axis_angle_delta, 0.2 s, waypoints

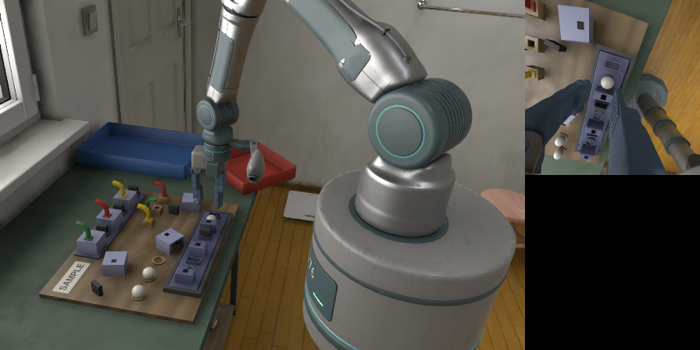R 302 -407 103, 0 0 -100, -93 37 0, 35. Base. Camera 436 630 777, -21 -85 -49, -98 20 7

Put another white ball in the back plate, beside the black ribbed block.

position: 6.5 7.1 2.9; rotation: -0.07 -0.03 -1.00 0.3; gripper: 4.0
base: 0.0 0.0 0.0
